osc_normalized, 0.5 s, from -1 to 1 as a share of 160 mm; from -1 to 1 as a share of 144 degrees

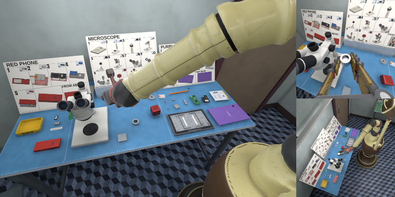R 541 484 232, 75 16 -64, 22 -98 1, 33. Base. Camera 10 492 695, 68 -25 -69, -34 -94 1

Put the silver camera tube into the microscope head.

[0.089, 0.512, 0.478, -0.001, -0.001, -0.001, 0.64, 0.000, 0.000, 0.000]
